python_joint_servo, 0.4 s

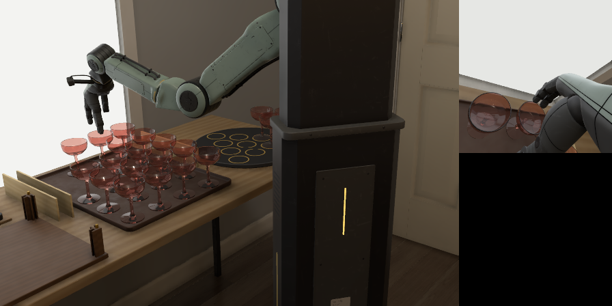R joints -47 43 66 -22 -79 35, 633 509 942, 0 -1 -100, 98 18 0, 95, tips 19 -1 149, 31 113 150, 9 113 150, -14 48 80. Torso joints 651. Camera -1223 453 1509, 92 -19 -35, -21 -98 -3
arm.servo_j([-0.822, 0.754, 1.154, -0.377, -1.383, 0.610])
arm.gripper.move(0.095)
arm.move_thumb(0.019, -0.001, 0.149)
arm.move_index(0.031, 0.113, 0.150)
arm.move_middle(0.009, 0.113, 0.150)
arm.move_ring(-0.014, 0.048, 0.080)
torso.move(0.651)

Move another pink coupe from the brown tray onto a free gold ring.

arm.servo_j([-0.887, 0.866, 0.894, -0.363, -1.220, 0.623])
arm.move_thumb(0.020, -0.001, 0.149)
arm.move_ring(-0.014, 0.049, 0.079)
